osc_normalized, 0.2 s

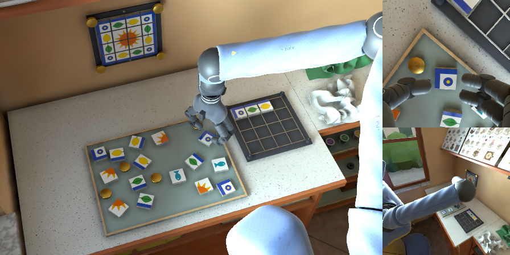R 745 -123 43, 0 0 -100, -81 -59 0, 46, tips 0 -35 159, 15 33 161, -15 33 160. Base. Camera -117 233 1358, 55 -19 -81, -31 -95 1

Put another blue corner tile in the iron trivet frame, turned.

[0.000, -0.002, -0.097, 0.000, 0.000, 0.000, 0.40, 0.000, 0.000, 0.000, 0.000, 0.000, 0.000, 0.000, 0.000, 0.000, 0.000, 0.000, 0.000]
